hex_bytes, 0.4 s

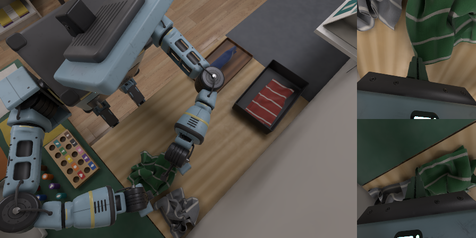R -138 947 -35, 3 100 -4, -47 5 88, 2. L -1 933 112, 2 100 -4, -65 4 76, 2. Base. Camera 1004, 0 94 33, 100 0 0

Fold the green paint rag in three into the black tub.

73087E56995C789719FFF6E88405E495F7C47D9FD8800800800
